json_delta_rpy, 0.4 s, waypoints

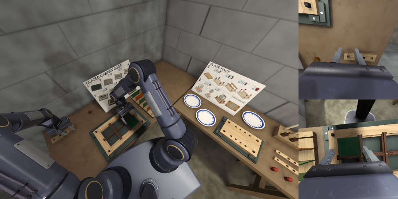R 396 -60 60, -44 -12 -89, -29 96 1, 91. L 503 358 73, 0 0 -100, -30 95 0, 39. Base. Camera 39 -32 768, 52 -27 -81, -46 -89 0

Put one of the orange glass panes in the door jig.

{"right": {"position": {"x": 0.5, "y": -53.3, "z": 40.1}, "rotation": {"roll": 16.4, "pitch": -14.6, "yaw": -5.6}, "grip": 0.91}, "left": {"position": {"x": -0.2, "y": -0.2, "z": 0.3}}}
